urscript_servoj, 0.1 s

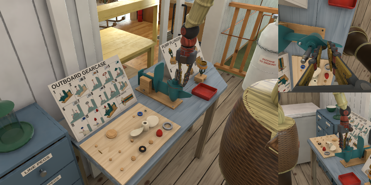R joints 5 25 41 93 0 22 -120, 539 -41 174, 0 0 -100, -91 -42 0, 17. Torso joints 413. Base. Camera -74 651 764, 67 -45 -60, -56 -83 0
servoj([0.0844, 0.4297, 0.7151, 1.6150, 0.0081, 0.3817, -2.1007])
rq_move(221)
set_torso([0.413])
set_base([0.000, 0.000, 0.0000])

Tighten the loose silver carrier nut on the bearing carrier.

servoj([0.0820, 0.4484, 0.7194, 1.6010, 0.0029, 0.3742, -2.3292])
set_base([0.000, 0.000, 0.0002])
